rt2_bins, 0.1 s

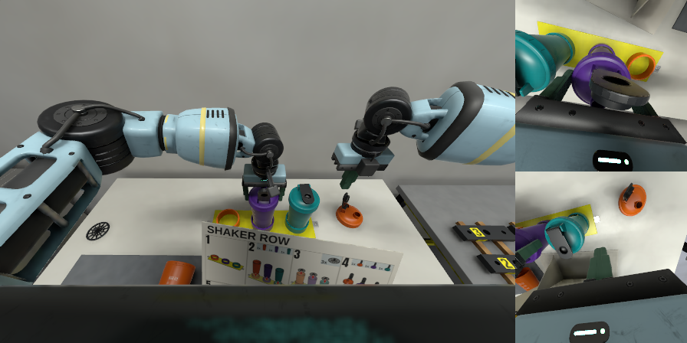R 407 -240 260, 0 1 -100, 1 -100 -1, 0. L 429 -19 175, 1 0 -100, 3 100 0, 95. Base. Camera 101 0 616, 71 0 -71, 0 -100 0

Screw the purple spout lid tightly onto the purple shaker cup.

0 128 128 128 128 128 128 255 128 128 128 127 128 173 75 128 128 128
